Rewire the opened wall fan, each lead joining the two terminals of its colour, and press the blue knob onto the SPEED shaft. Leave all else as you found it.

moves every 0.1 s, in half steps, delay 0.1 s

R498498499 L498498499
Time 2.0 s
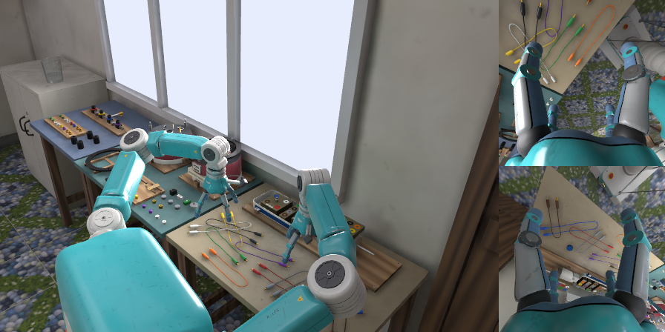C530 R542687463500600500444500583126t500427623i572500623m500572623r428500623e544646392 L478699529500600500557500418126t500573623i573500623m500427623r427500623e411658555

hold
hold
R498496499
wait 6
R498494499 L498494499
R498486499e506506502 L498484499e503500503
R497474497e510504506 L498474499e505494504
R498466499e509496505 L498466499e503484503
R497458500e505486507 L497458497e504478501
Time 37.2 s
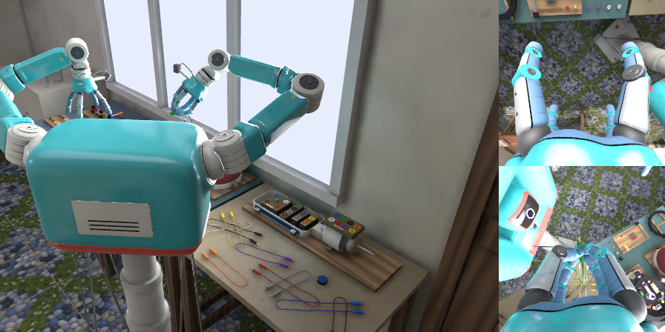C530 R443629564431571484533550580002t500497621i505500624m500513620r487500621e545605544 L361642592500600500600500495126t500573623i573500623m500427623r427500623e302614559

hold
hold
hold
hold
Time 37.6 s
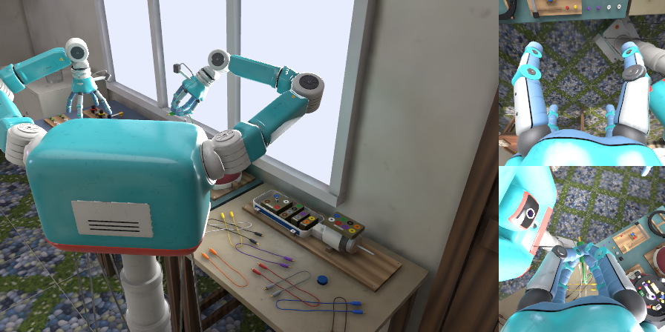C530 R443629564431571484533550580002t500497621i505500624m500513620r487500621e545605544 L361642592500600500600500495126t500573623i573500623m500427623r427500623e302614559

hold
hold
hold
hold
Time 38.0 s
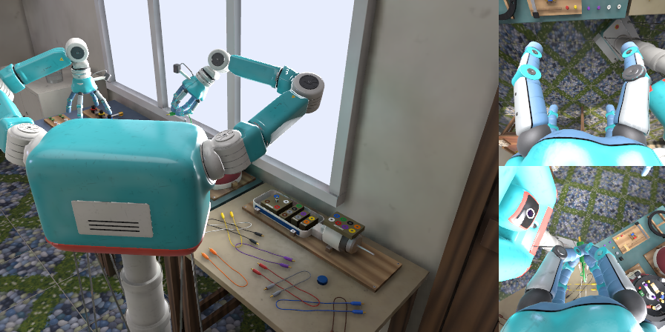C530 R443629564431571484533550580002t500497621i505500624m500513620r487500621e545605544 L361642592500600500600500495126t500573623i573500623m500427623r427500623e302614559

hold
hold
hold
hold
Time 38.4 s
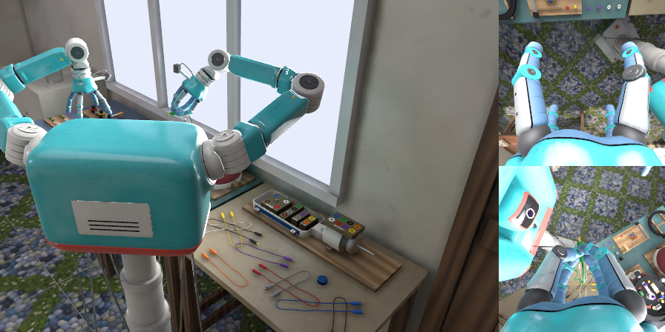C530 R443629564431571484533550580002t500497621i505500624m500513620r487500621e545605544 L361642592500600500600500495126t500573623i573500623m500427623r427500623e302614559

hold
hold
Rr527500479
hold
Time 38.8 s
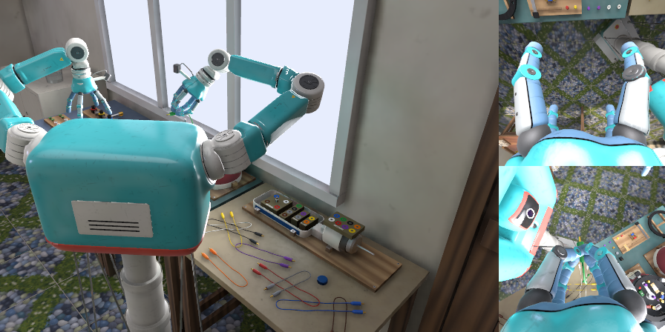C530 R443629564431571484533550580002t500497621i505500624m500513620r487500621e545605544 L361642592500600500600500495126t500573623i573500623m500427623r427500623e302614559

hold
hold
hold
hold
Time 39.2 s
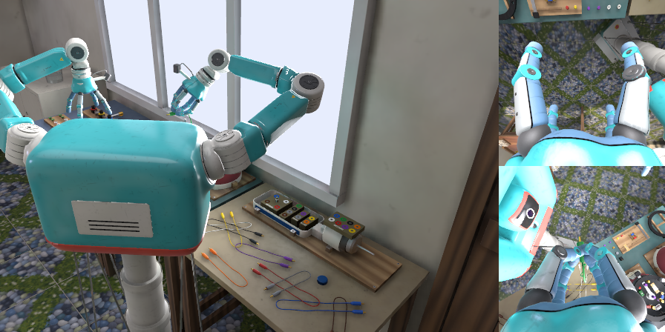C530 R443629564431571484533550580002t500497621i505500624m500513620r487500621e545605544 L361642592500600500600500495126t500573623i573500623m500427623r427500623e302614559

hold
hold
hold
hold
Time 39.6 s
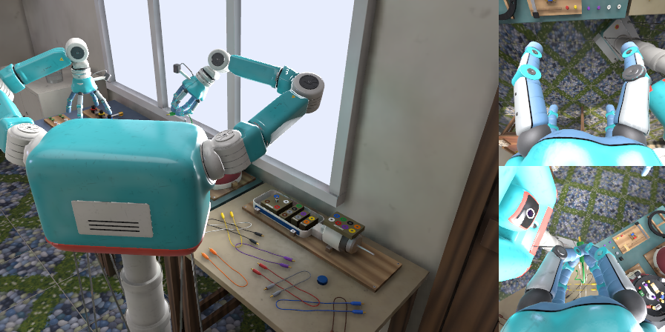C530 R443629564431571484533550580002t500497621i505500624m500513620r487500621e545605544 L361642592500600500600500495126t500573623i573500623m500427623r427500623e302614559

hold
hold
hold
hold
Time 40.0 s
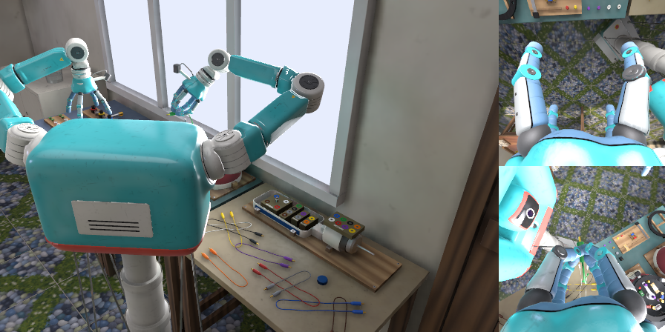C530 R443629564431571484533550580002t500497621i505500624m500513620r487500621e545605544 L361642592500600500600500495126t500573623i573500623m500427623r427500623e302614559

hold
hold
hold
hold
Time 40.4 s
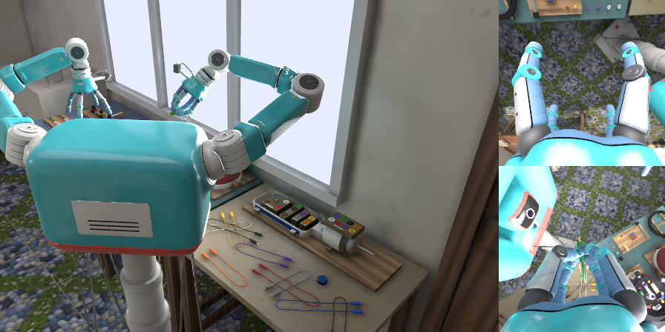C530 R443629564431571484533550580002t500497621i505500624m500513621r487500621e545605544 L361642592500600500600500495126t500573623i573500623m500427623r427500623e302614559

hold
hold
hold
hold
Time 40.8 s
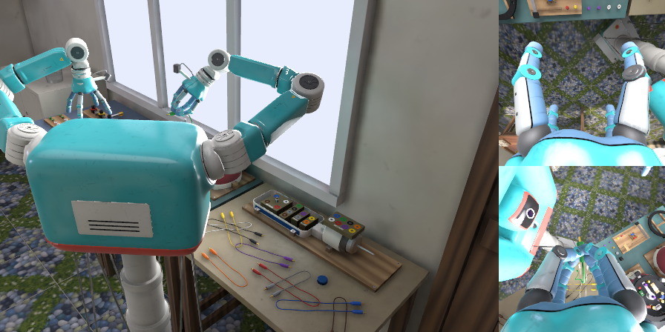C530 R443629564431571484533550580002t500497621i505500624m500513621r487500621e545605544 L361642592500600500600500495126t500573623i573500623m500427623r427500623e302614559

hold
hold
hold
hold
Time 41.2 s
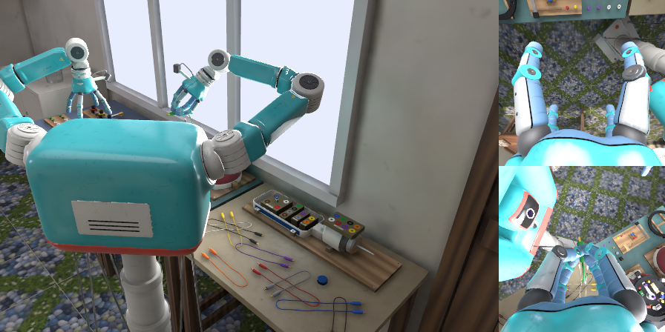C530 R443629564431571484533550580002t500497621i505500624m500513621r487500621e545605544 L361642592500600500600500495126t500573623i573500623m500427623r427500623e302614559

hold
hold
hold
hold
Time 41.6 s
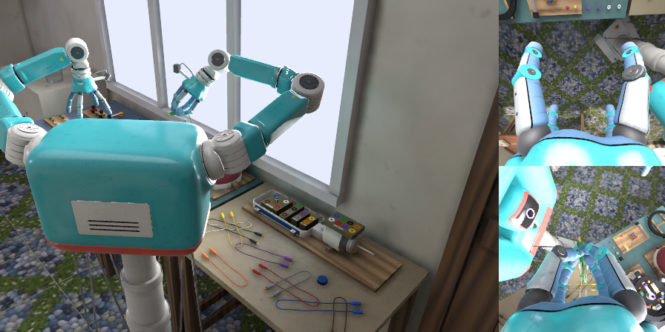C530 R443629564431571484533550580002t500497621i505500624m500513621r487500621e545605544 L361642592500600500600500495126t500573623i573500623m500427623r427500623e302614559

hold
hold
hold
hold
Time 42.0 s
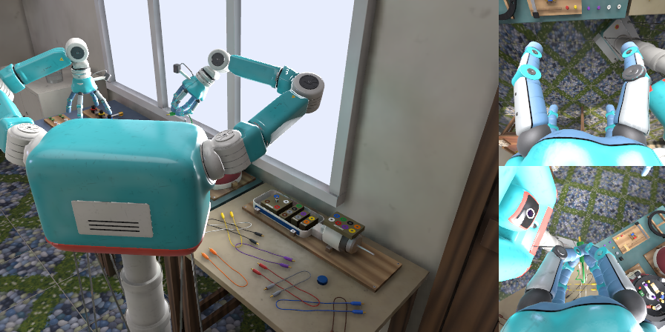C530 R443629564431571484533550580002t500497621i505500624m500513621r487500621e545605544 L361642592500600500600500495126t500573623i573500623m500427623r427500623e302614559

hold
hold
hold
hold
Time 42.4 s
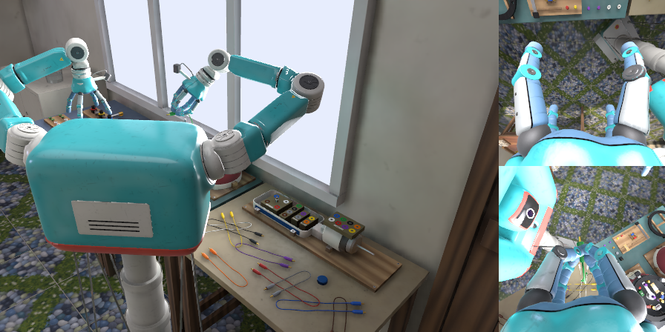C530 R443629564431571484533550580002t500497621i505500624m500513621r487500621e545605544 L361642592500600500600500495126t500573623i573500623m500427623r427500623e302614559

hold
hold
hold
hold
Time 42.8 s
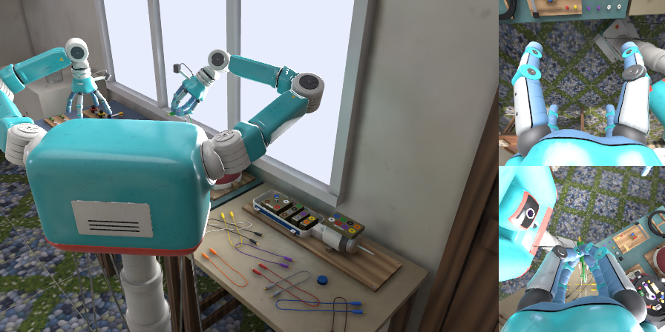C530 R443629564431571484533550580002t500497621i505500624m500513621r487500621e545605544 L361642592500600500600500495126t500573623i573500623m500427623r427500623e302614559

hold
hold
hold
hold
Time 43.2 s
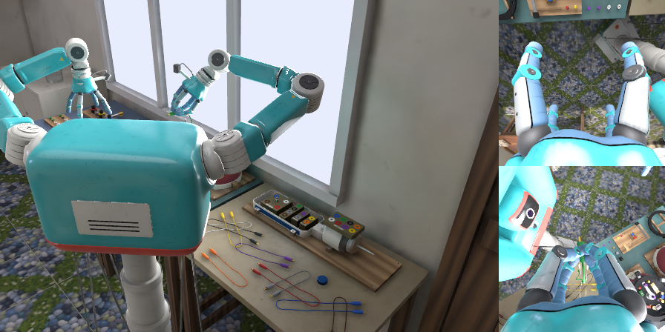C530 R443629564431571484533550580002t500497621i505500624m500513621r487500621e545605544 L361642592500600500600500495126t500573623i573500623m500427623r427500623e302614559

hold
hold
hold
hold
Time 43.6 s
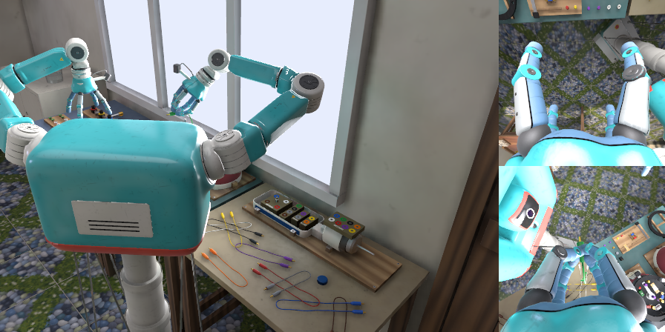C530 R443629564431571484533550580002t500497621i505500624m500513621r487500621e545605544 L361642592500600500600500495126t500573623i573500623m500427623r427500623e302614559

hold
hold
hold
hold
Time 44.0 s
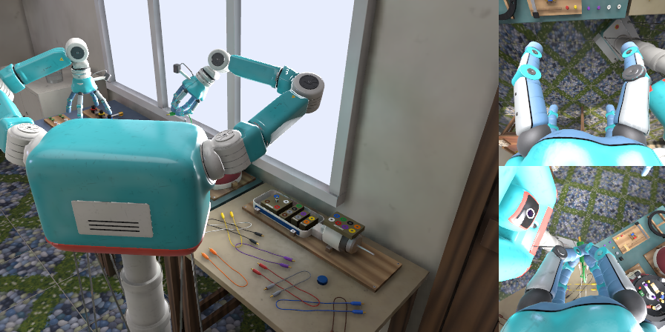C530 R443629564431571484533550580002t500497621i505500624m500513621r487500621e545605544 L361642592500600500600500495126t500573623i573500623m500427623r427500623e302614559

hold
hold
hold
hold
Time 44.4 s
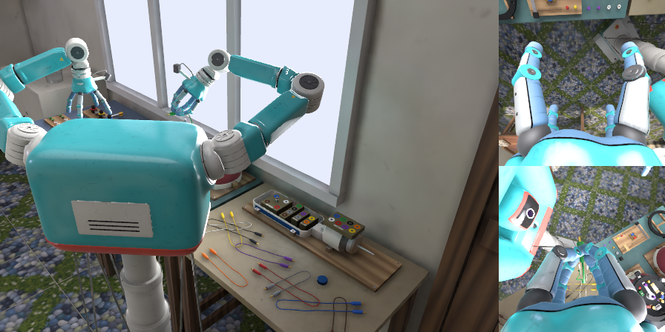C530 R443629564431571484533550580002t500497621i505500624m500513621r487500621e545605544 L361642592500600500600500495126t500573623i573500623m500427623r427500623e302614559

hold
hold
hold
hold
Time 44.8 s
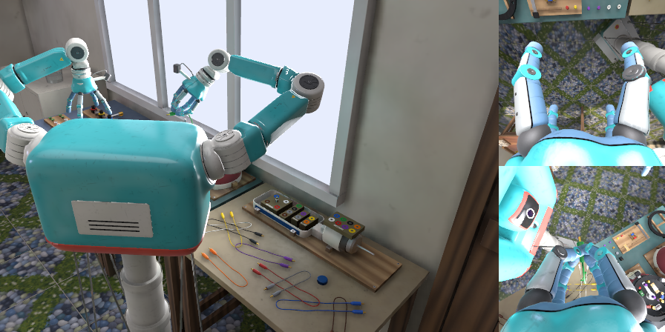C530 R443629564431571484533550580002t500497621i505500624m500513621r487500621e545605544 L361642592500600500600500495126t500573623i573500623m500427623r427500623e302614559

hold
hold
hold
hold
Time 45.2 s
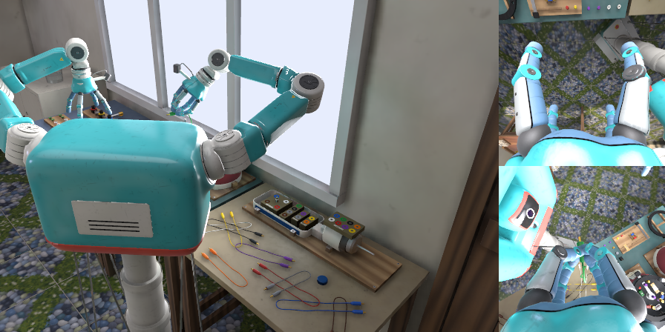C530 R443629564431571484533550580002t500497621i505500624m500513621r487500621e545605544 L361642592500600500600500495126t500573623i573500623m500427623r427500623e302614559

hold
hold
hold
hold
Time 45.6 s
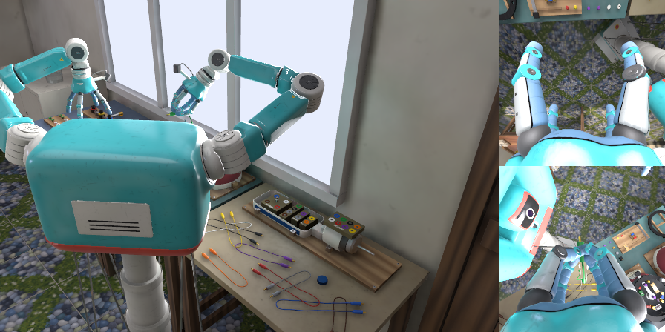C530 R443629564431571484533550580002t500497621i505500624m500513621r487500621e545605544 L361642592500600500600500495126t500573623i573500623m500427623r427500623e302614559

hold
hold
hold
hold
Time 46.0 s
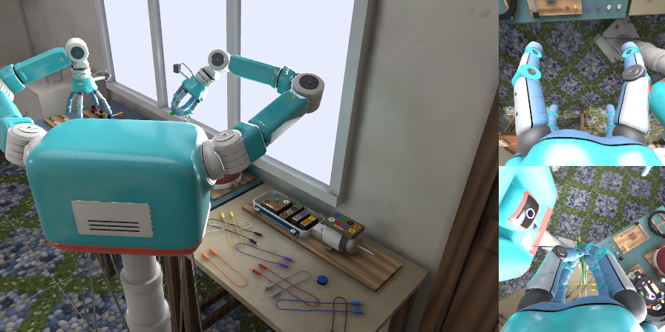C530 R443629564431571484533550580002t500497621i505500624m500513621r487500621e545605544 L361642592500600500600500495126t500573623i573500623m500427623r427500623e302614559

hold
hold
hold
hold
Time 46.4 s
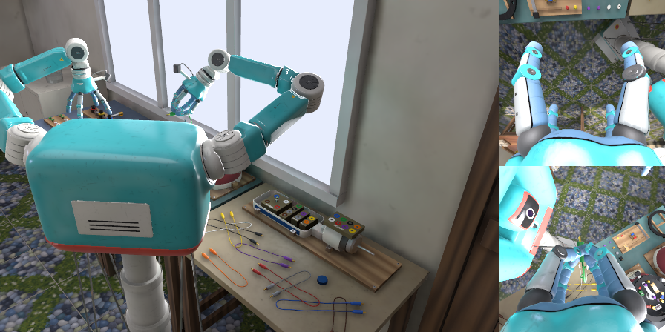C530 R443629564431571484533550580002t500497621i505500624m500513621r487500621e545605544 L361642592500600500600500495126t500573623i573500623m500427623r427500623e302614559

hold
hold
hold
hold
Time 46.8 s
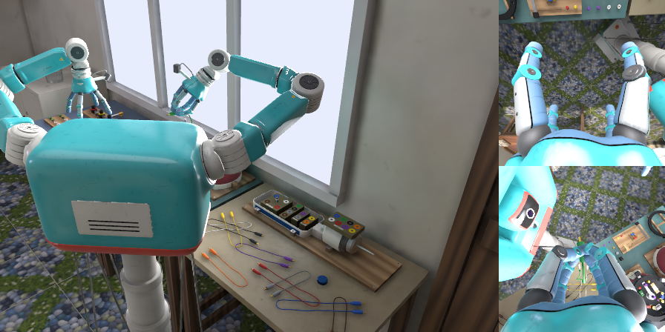C530 R443629564431571484533550580002t500497621i505500624m500513621r487500621e545605544 L361642592500600500600500495126t500573623i573500623m500427623r427500623e302614559

hold
hold
hold
hold
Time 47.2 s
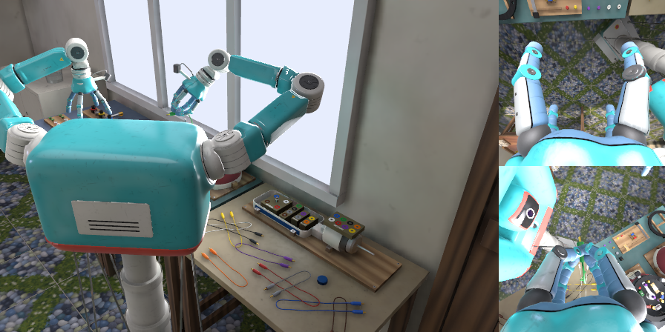C530 R443629564431571484533550580002t500497621i505500624m500513621r487500621e545605544 L361642592500600500600500495126t500573623i573500623m500427623r427500623e302614559

hold
hold
hold
hold
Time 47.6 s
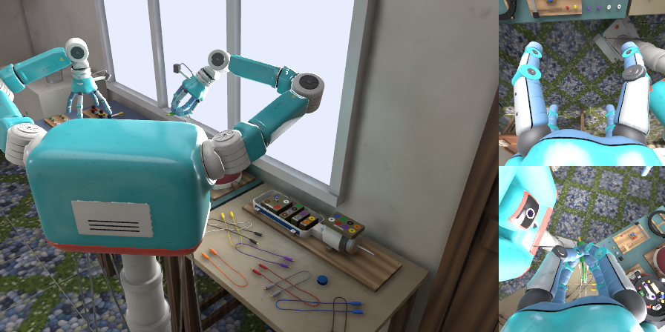C530 R443629564431571484533550580002t500497621i505500624m500513621r487500621e545605544 L361642592500600500600500495126t500573623i573500623m500427623r427500623e302614559

hold
hold
hold
hold
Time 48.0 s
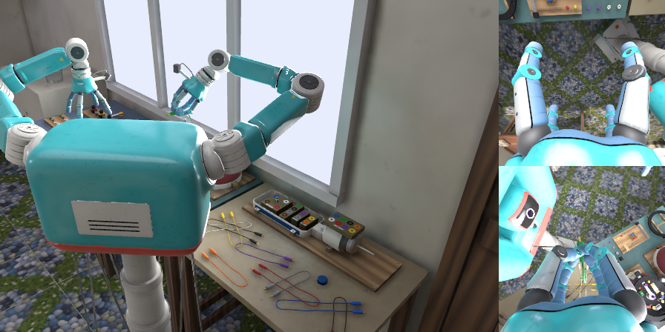C530 R443629564431571484533550580002t500497621i505500624m500513621r487500621e545605544 L361642592500600500600500495126t500573623i573500623m500427623r427500623e302614559

hold
hold
hold
hold
